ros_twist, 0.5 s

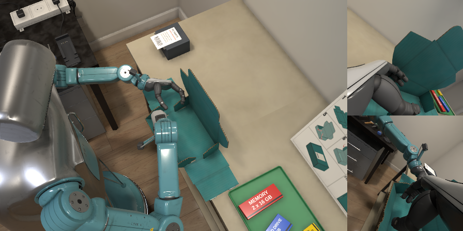R 397 -12 100, 0 0 -100, 25 97 0, 47, tips 15 15 124, 21 78 125, 4 78 125. L 490 71 93, 1 -100 -9, -99 -3 17, 56, tips 15 -11 125, 21 -82 125, 4 -82 126. Base. Camera 267 -524 1209, 16 44 -89, 90 -44 -6

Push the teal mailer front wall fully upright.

right_twist: {linear: {x: -0.102, y: 0.053, z: -0.089}, angular: {x: 0.00, y: 0.00, z: 0.00}}
right_gripper: {position: 0.048}
right_thumb: {thumb_x: 0.000, thumb_y: 0.000, thumb_z: 0.000}
right_index: {index_x: 0.000, index_y: 0.000, index_z: 0.000}
right_middle: {middle_x: 0.000, middle_y: 0.000, middle_z: 0.000}
left_twist: {linear: {x: 0.000, y: 0.000, z: 0.000}, angular: {x: 0.00, y: 0.00, z: 0.00}}
left_gripper: {position: 0.057}
left_thumb: {thumb_x: 0.000, thumb_y: 0.000, thumb_z: 0.000}
left_index: {index_x: 0.000, index_y: 0.000, index_z: 0.000}
left_middle: {middle_x: 0.000, middle_y: 0.000, middle_z: 0.000}
cmd_vel: {linear: {x: 0.000, y: 0.000}, angular: {z: 0.000}}
